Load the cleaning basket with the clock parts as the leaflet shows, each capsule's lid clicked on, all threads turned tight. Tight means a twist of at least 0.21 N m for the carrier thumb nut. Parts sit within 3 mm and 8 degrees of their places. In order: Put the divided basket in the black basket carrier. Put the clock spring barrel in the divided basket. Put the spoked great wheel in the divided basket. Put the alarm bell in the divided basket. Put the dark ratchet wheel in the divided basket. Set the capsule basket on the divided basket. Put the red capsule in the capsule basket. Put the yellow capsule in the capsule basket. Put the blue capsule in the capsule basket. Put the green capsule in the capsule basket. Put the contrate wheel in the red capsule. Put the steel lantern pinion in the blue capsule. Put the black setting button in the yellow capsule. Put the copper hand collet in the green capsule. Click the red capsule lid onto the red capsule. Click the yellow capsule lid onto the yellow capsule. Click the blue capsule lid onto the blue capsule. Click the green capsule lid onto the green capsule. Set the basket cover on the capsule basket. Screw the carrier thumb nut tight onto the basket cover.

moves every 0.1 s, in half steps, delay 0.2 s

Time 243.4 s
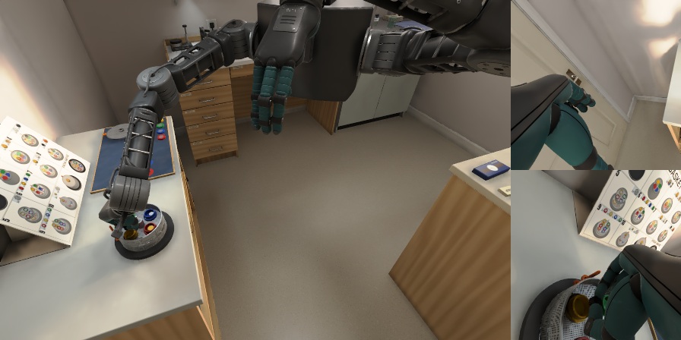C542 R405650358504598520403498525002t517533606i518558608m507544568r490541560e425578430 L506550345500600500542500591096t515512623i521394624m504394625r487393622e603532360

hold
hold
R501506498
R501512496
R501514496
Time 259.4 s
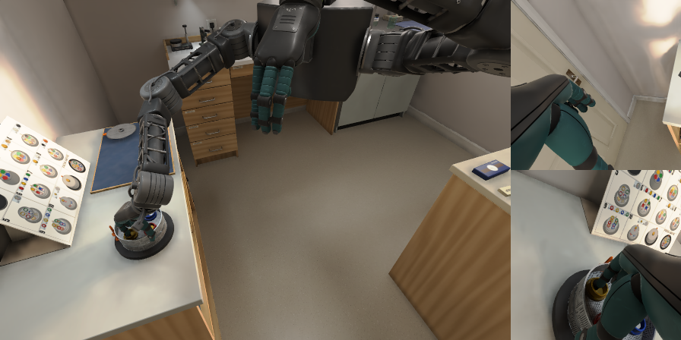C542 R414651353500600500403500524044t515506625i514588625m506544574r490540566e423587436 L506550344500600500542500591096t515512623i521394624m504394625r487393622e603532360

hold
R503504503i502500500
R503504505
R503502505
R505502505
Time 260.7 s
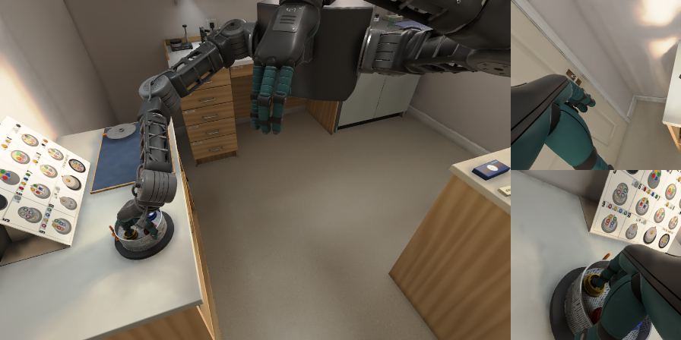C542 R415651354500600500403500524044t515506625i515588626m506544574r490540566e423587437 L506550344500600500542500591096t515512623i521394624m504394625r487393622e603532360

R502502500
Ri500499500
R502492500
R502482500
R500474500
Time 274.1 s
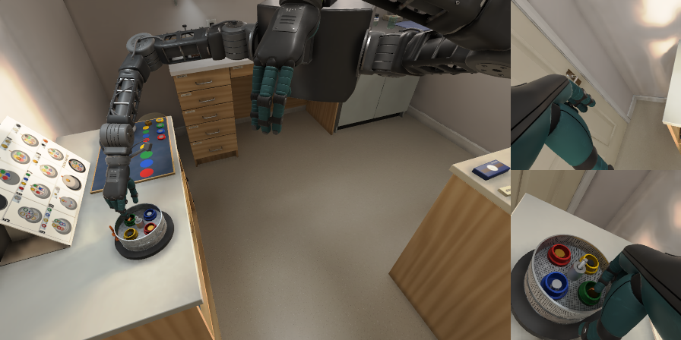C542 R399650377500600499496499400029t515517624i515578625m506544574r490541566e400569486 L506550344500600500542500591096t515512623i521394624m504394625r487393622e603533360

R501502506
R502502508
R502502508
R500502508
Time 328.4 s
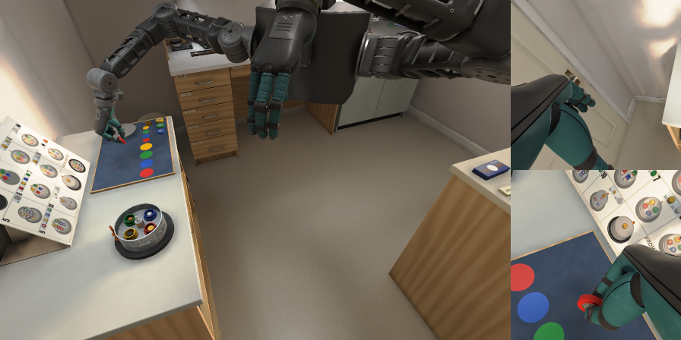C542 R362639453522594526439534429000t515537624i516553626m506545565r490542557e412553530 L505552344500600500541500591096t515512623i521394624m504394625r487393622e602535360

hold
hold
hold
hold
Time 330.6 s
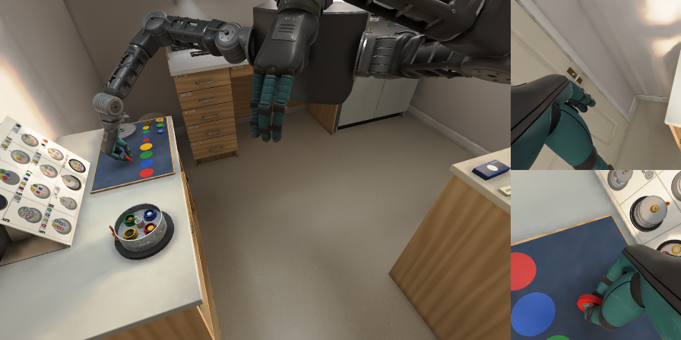C542 R363659451524593529440538429000t515537624i516553626m506545565r490542557e405558521 L506552343500600500540500592096t515512623i521394624m504394625r487393622e602535360

R500504500
hold
R500502500
R500502500
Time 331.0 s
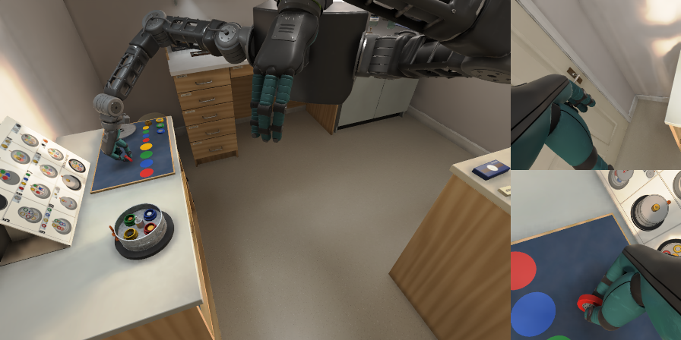C542 R363660451524593529440538429000t515537624i516553626m506545565r490542557e405559521 L506552343500600500540500592096t515512623i521394624m504394625r487393622e602535360

R500504500
hold
R500502500
hold
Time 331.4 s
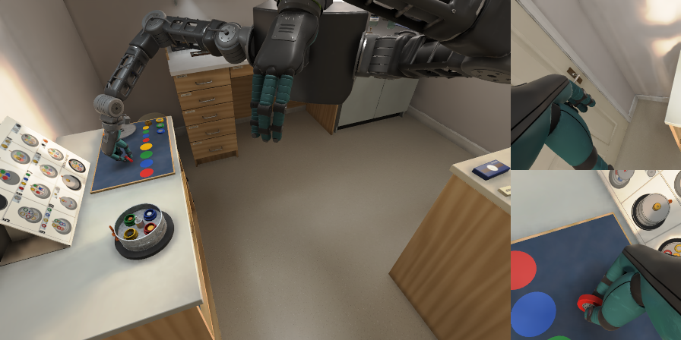C542 R363661452524593529440538429000t515537624i516553626m506545565r490542557e405559521 L506552343500600500540500592096t515512623i521394624m504394625r487393622e602535360

R500502500
hold
hold
hold
Rt500503499i500497499
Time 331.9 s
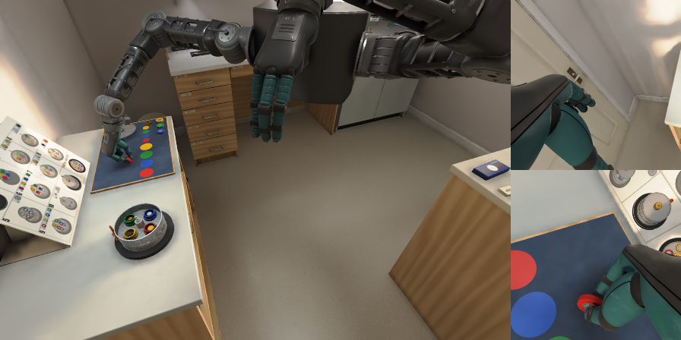C542 R363661451524593529440538429000t515537624i516553626m506545565r490542557e405559521 L506552343500600500540500592096t515512623i521394624m504394625r487393622e602535360

Rt501500500i500499500
Rt500498500i500502500
R500500500497500503500t500496500i499504500
R498500500493500506500t500489500i498515500m500500502r500499502
R498500500492500508500t500481500i499522499m500498504r500499505
R500500500488500511500t500487500i499517499m500500503r500499505
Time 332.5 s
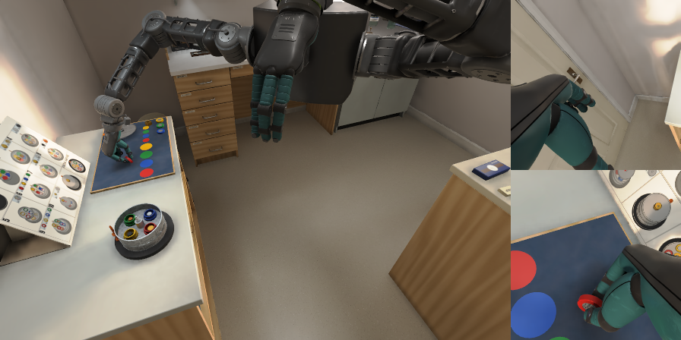C542 R363661451523593528440537429001t515534624i516555626m506545565r490542557e405559521 L506552343500600500540500592096t515512623i521394624m504394625r487393622e602535360

R500498498486500512500t500493500m500498504r500499505
R498498499486500512500i500502500m500500506r500499504
R497498497484500512500
R498498499485500514500r500500502
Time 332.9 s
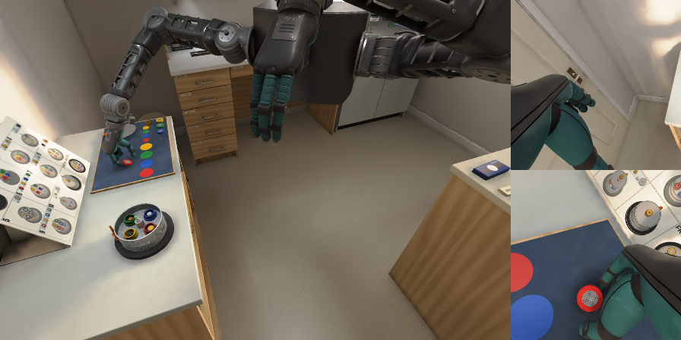C542 R363661451517596521438527426026t515518624i515576625m506544569r490541563e407556524 L506552343500600500540500592096t515512623i521394624m504394625r487393622e602535360

R498498499487500514500
R497498497488500511500
R497498497488500509500
R497498497489500507500
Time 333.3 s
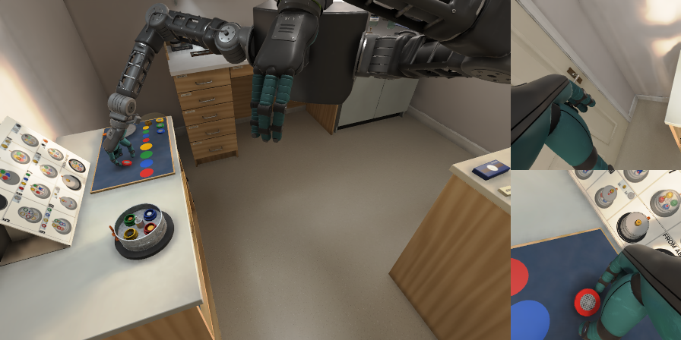C542 R362661450507599510436513424027t515518624i515576625m506544574r490540566e408554526 L506552343500600500540500592096t515512623i521394624m504394625r487393622e602535360

R500498498493500506500
R500494498
R498488500498500500500
R494482508
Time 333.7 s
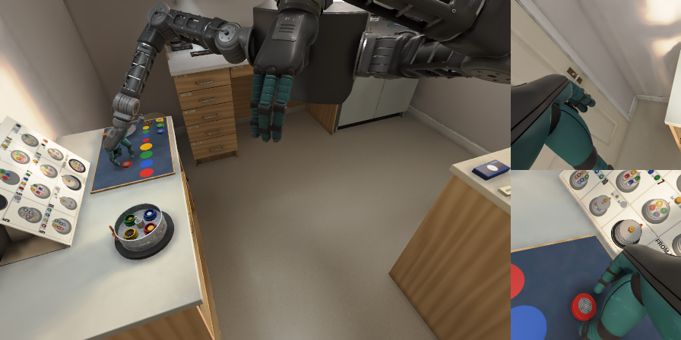C542 R361661449502600503436504423027t515518624i515576625m506544574r490540566e409554528 L506552343500600500540500592096t515512623i521394624m504394625r487393622e602535360

R491476515
R494484510
R497494505
hold
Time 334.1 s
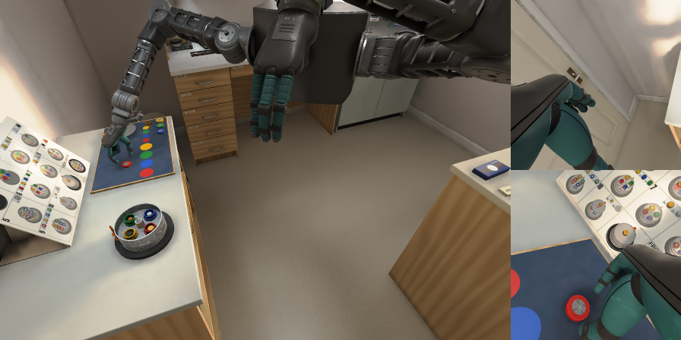C542 R360657450501600502436503423027t515518624i515576625m506544574r490540566e411551529 L506552343500600500540500592096t515512623i521394624m504394625r487393622e602535360

R500500500
R502502500
R506504492500498500500
R512510483500496500500
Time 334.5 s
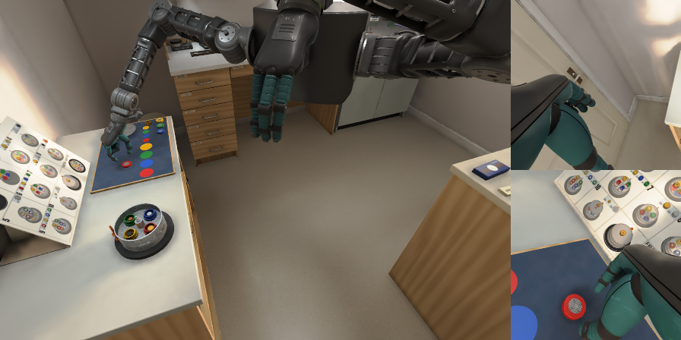C542 R360656451502600502436503423027t515518624i515576625m506544574r490540566e411551529 L506552343500600500540500592096t515512623i521394624m504394625r487393622e602535360

R511522485500496500500
R504534493500496500500
R502532500
R500524500
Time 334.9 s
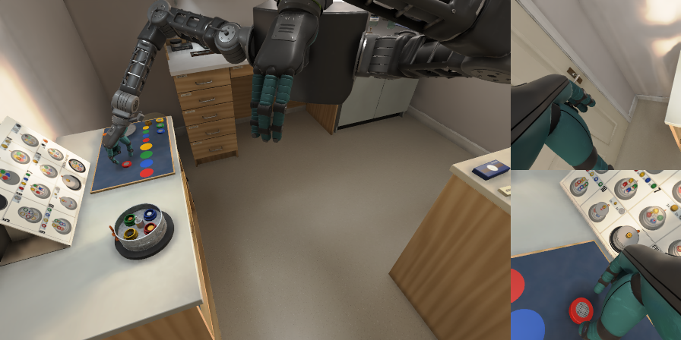C542 R362659448501600502437503422027t515518624i515576625m506544574r490540566e410553528 L506552343500600500540500592096t515512623i521394624m504394625r487393622e602535360

R500512500
hold
hold
R500504502499500502500t500505500i500496500
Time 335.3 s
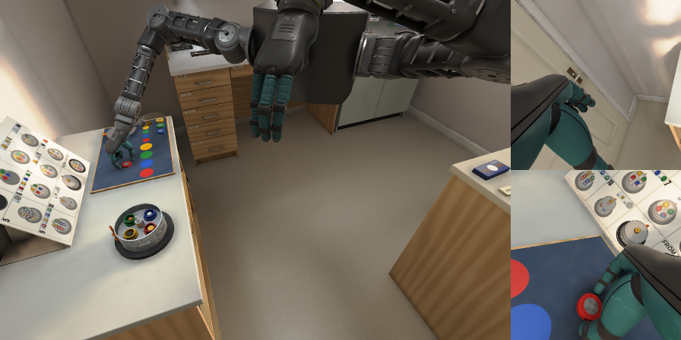C542 R362663448501600502438503421027t515518624i515576625m506544574r490540566e408555526 L506552343500600500540500592096t515512623i521394624m504394625r487393622e602535360

hold
R502504501t500505500i500496500
R503504503500500500500t500505500i500495500
Rt500505500
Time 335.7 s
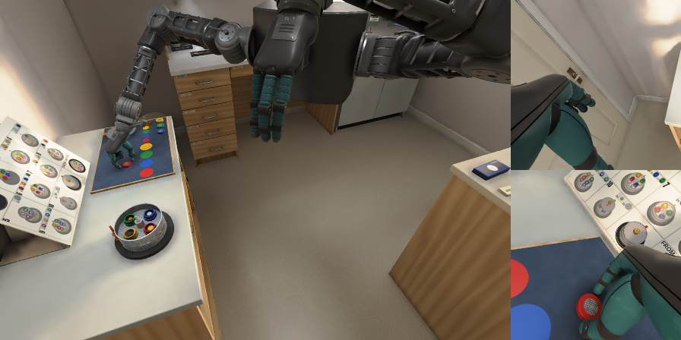C542 R362664448500600501438501421024t515520625i515574625m506544574r490540566e409555527 L506552343500600500540500592096t515512623i521394624m504394625r487393622e602535360

Rt500506500i500495500
Rt500506500i500495500
Rt500507500
R500506500t500508499i500499500
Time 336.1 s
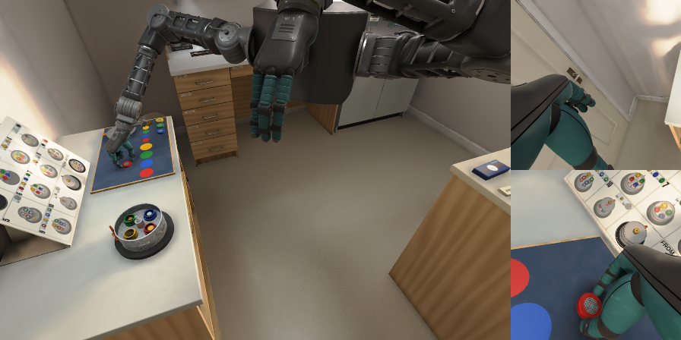C542 R362663448500600501438501421020t515522625i515571626m506544574r490540566e409555527 L506552343500600500540500592096t515512623i521394624m504394625r487393622e602535360

Ri501495499r500500499
Ri501494499m500500497r500500497
Rt500509498i500493499
Ri500494499m500500497r500500497
R500502500m500500497r500501498
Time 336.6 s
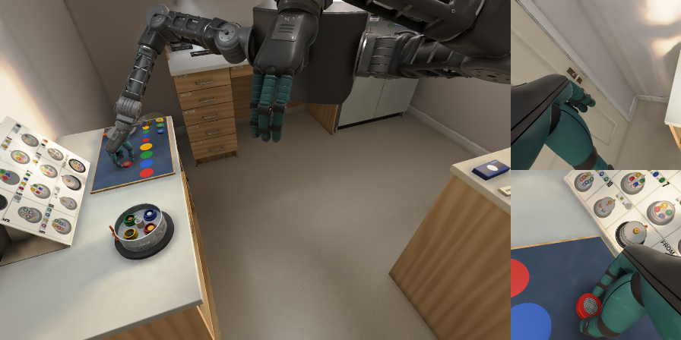C542 R362663448500600501438501421019t515522625i515569626m506544572r490540564e409555527 L506552343500600500540500592096t515512623i521394624m504394625r487393622e602535360

R500498502
R500494502m500500498r500501498
R498488500
R500482500
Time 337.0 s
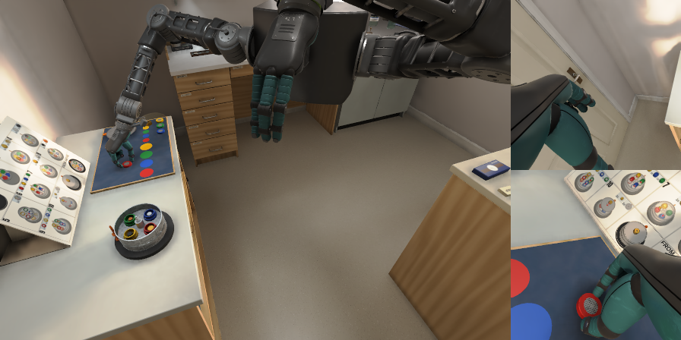C542 R362663448500600501438501421018t515523625i515569626m506544569r490541562e409555527 L506552343500600500540500592096t515512623i521394624m504394625r487393622e602535360

R500478500
R500484500
hold
hold
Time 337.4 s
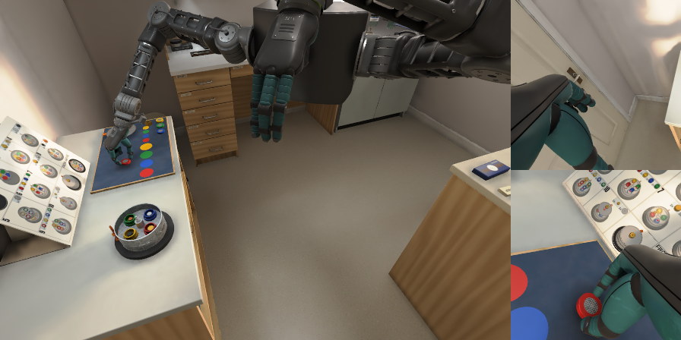C542 R362659448500600501438501421018t515523625i515570626m506544568r490542560e410553528 L506552343500600500540500592096t515512623i521394624m504394625r487393622e602535360

hold
R503482495
R509464485e509492512
R523460461500498500500
R540466438500496502500
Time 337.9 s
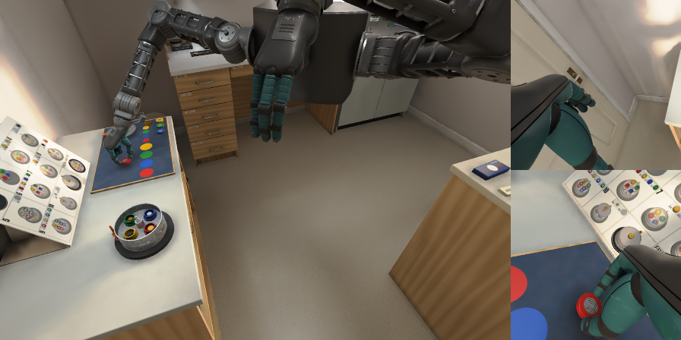C542 R362658448500600501438501421018t515523625i515570626m506544568r490542560e410552528 L506552343500600500540500592096t515512623i521394624m504394625r487393622e602535360

R550474419500494502500
R555478414500494502500
R556480412500494502500
R556482412500492502500
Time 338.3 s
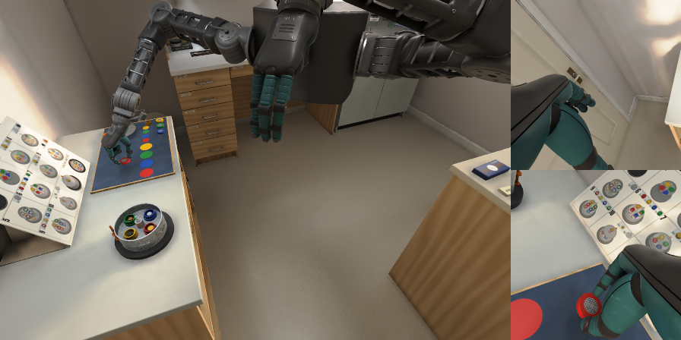C542 R369651437499600501440501420018t515523625i515570626m506544568r490542560e410554528 L506552343500600500540500592096t515512623i521394624m504394625r487393622e602535360

R556482410500492502500
R556482410500492502500
R556482412500492502500
R556484412500492502500
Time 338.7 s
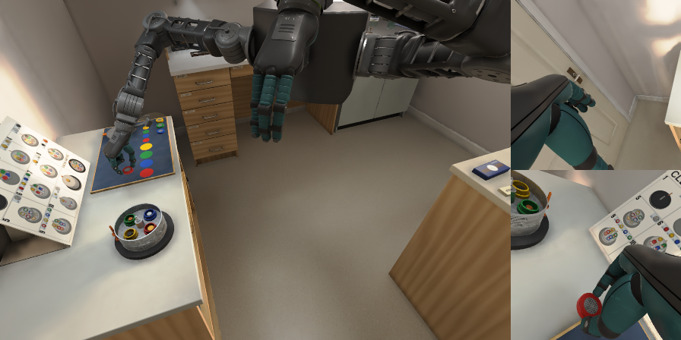C542 R381646418497600502444500417018t515523625i515570626m506544568r490542560e405560520 L506552343500600500540500592096t515512623i521394624m504394625r487393622e602535360

R556482412501492504500
R556482412501492504500
R556482412500494502500
R556482412500494502500
